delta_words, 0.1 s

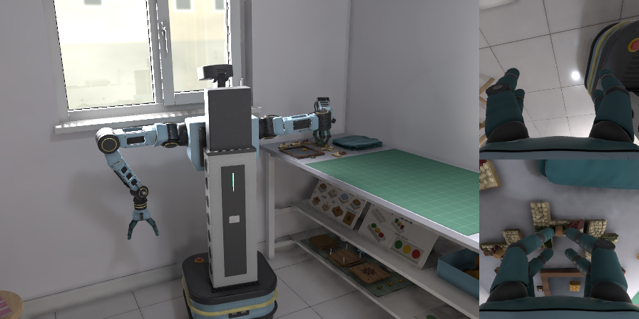R 457 581 2349, 0 100 0, 42 0 -91, 16, tips 19 -15 131, 19 17 131, -19 17 131, -19 -17 131. L -490 907 1875, 0 100 0, 97 0 26, 112, tips 19 66 131, 19 -66 131, -19 -66 131, -19 66 131. Base. Camera 1365, -1 28 96, 100 2 0

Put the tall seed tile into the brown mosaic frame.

R down 4 close 10t500506500i500495500m500495500r500505500 L right 0 B500500500
